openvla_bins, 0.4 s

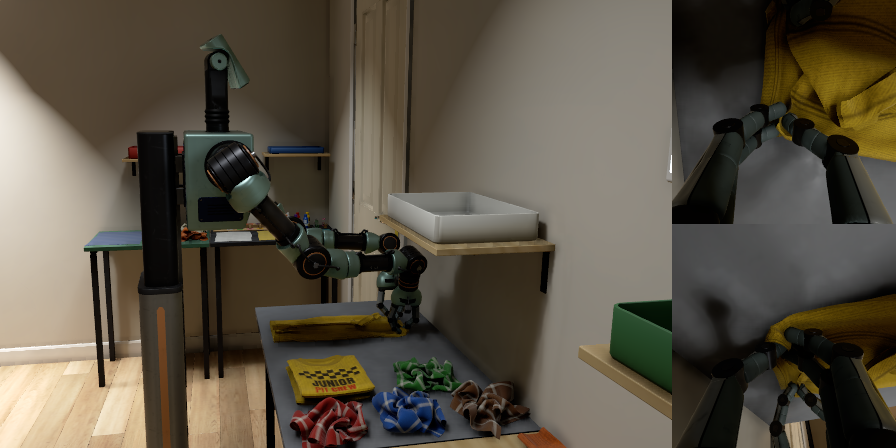R 200 315 1804, -7 90 44, -100 -7 -2, 0, tips 0 -5 146, 12 8 145, -12 5 148. L 181 297 1912, 6 100 -5, -98 4 -21, 0, tips 0 6 145, 12 -6 148, -12 -11 145. Base. Camera 1413, 1 -98 -18

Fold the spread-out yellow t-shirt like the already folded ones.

127 123 127 131 127 131 0 128 130 127 128 126 127 128 126 127 127 122 127 125 130 127 0 128 128 128 128 128 128 128 128 128 128 128 128
